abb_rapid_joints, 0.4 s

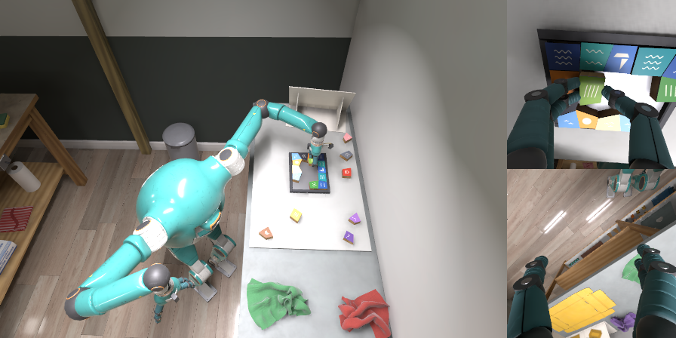R joints 155 106 -88 118 126 -115 -39, 333 -341 260, 0 0 -100, 0 100 0, 126, tips 0 -75 146, 12 74 147, -12 74 147. L joints 132 132 -107 105 -83 92 -56, 315 592 60, -1 3 -100, 59 -81 -3, 28, tips 0 23 145, 12 -22 146, -12 -22 146. Torso joints 390. Base. Camera 756 -408 1412, -39 46 -80, 78 62 -2
T_ROB_R: MoveAbsJ [155.3,106.0,-88.2,117.8,126.3,-114.8,-39.3], vmax, fine, tool0;
T_ROB_R: g_MoveTo 126.1;
T_ROB_R: Set_thumb [0.0,-74.9,145.6];
T_ROB_R: Set_index [11.5,73.7,146.7];
T_ROB_R: Set_middle [-11.5,73.6,146.7];
T_ROB_L: MoveAbsJ [131.8,132.0,-106.9,104.5,-83.1,91.7,-55.7], vmax, fine, tool0;
T_ROB_L: g_MoveTo 27.9;
T_ROB_L: Set_thumb [0.0,22.7,144.8];
T_ROB_L: Set_index [11.5,-22.4,146.1];
T_ROB_L: Set_middle [-11.5,-22.2,146.0];
Set_torso [390.1];
Set_base [0.0,0.0,0.0];

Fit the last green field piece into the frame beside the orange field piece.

T_ROB_R: MoveAbsJ [155.3,106.0,-88.2,117.9,126.4,-114.8,-39.3], vmax, fine, tool0;
T_ROB_L: MoveAbsJ [126.2,123.5,-106.6,109.8,-92.2,95.7,-43.9], vmax, fine, tool0;
T_ROB_L: g_MoveTo 13.0;
T_ROB_L: Set_thumb [0.0,3.8,137.9];
T_ROB_L: Set_index [11.5,-7.7,141.4];
T_ROB_L: Set_middle [-11.5,-7.5,141.2];
Set_base [0.1,0.0,0.0];
